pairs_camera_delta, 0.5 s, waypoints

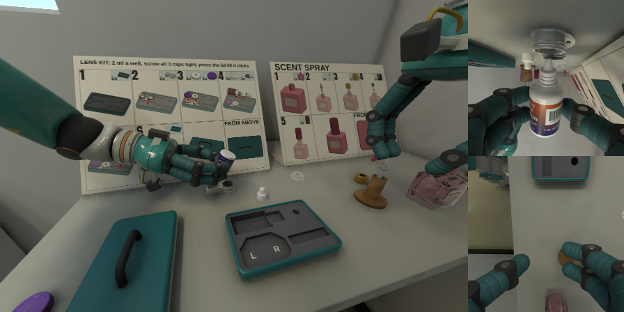R 228 -2 200, 0 90 43, -30 -41 86, 32, tips 0 -25 145, 12 24 147, -12 24 147. L -28 17 310, 96 20 22, -11 -43 89, 26, tips 0 21 145, 12 -21 146, -12 -21 146. Base. Head -14 26. Camera 216, 0 -90 -44

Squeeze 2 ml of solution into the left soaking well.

R: grip=+1 thumb thumb_x=+0 thumb_y=-1 thumb_z=+0 index index_x=+0 index_y=+0 index_z=+0 middle middle_x=+0 middle_y=+0 middle_z=+0 | L: position x=+0 y=+0 z=+0 grip=-14 thumb thumb_x=+0 thumb_y=-12 thumb_z=-4 index index_x=+0 index_y=+11 index_z=-3 middle middle_x=+0 middle_y=+9 middle_z=-3 | head pan=+0.0 tilt=-0.1
